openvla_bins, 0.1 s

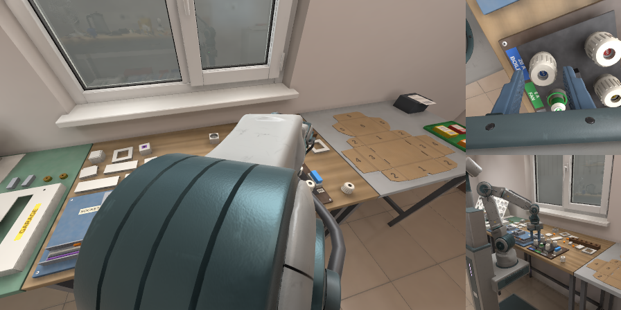R 141 111 555, 0 71 70, 1 -70 71, 45. Base. Camera 550, 0 -71 -70

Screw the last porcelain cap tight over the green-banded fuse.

129 127 127 128 96 97 104 128 128 128
